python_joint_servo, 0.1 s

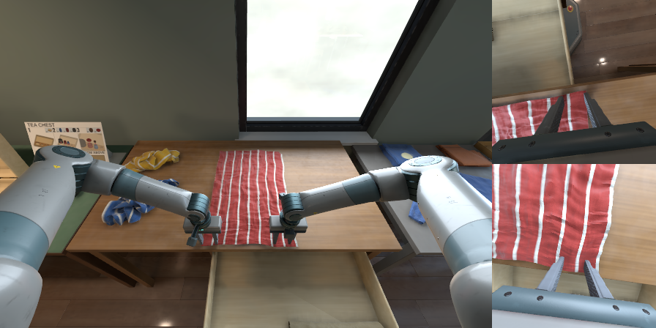R joints 72 33 -117 112 -121 64 -89, 450 -149 814, 0 0 -100, 0 -100 0, 50. L joints 76 31 -123 113 59 -60 94, 448 154 814, 0 0 -100, 0 100 0, 50. Torso joints 853. Base. Head 0 45. Camera 137 0 1580, 70 0 -71, 0 -100 0
right.servo_j([1.251, 0.569, -2.038, 1.963, -2.119, 1.122, -1.556])
right.gripper.move(0.050)
left.servo_j([1.321, 0.548, -2.141, 1.971, 1.034, -1.044, 1.633])
left.gripper.move(0.050)
torso.move(0.853)
base.move(0.000, 0.000, 0.000)
head.move(0.001, 0.787)

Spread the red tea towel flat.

right.servo_j([1.293, 0.589, -2.026, 2.005, -2.081, 1.148, -1.562])
left.servo_j([1.371, 0.568, -2.137, 2.012, 1.075, -1.060, 1.625])
head.move(0.001, 0.784)
